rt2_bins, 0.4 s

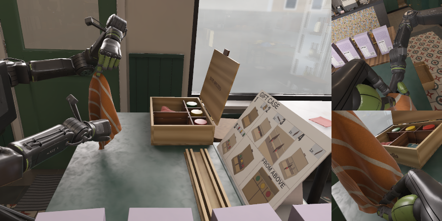R 429 22 911, -38 74 -55, 89 45 0, 0, tips 16 39 125, 19 53 126, 6 45 63, -10 43 56, -22 42 51. L 450 71 1114, -31 -19 -93, -19 97 -14, 0, tips 14 -38 126, 17 -50 125, 6 -45 62, -10 -43 56, -22 -42 51. Base. Camera 614 -832 1347, 9 92 -38, 100 -8 4

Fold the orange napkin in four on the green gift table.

0 130 119 136 114 120 119 255 128 128 128 128 128 128 128 128 128 128 128 128 128 128 128 128 137 125 127 127 161 255 128 128 128 128 128 128 128 128 128 128 128 128 128 128 128 128 128 128
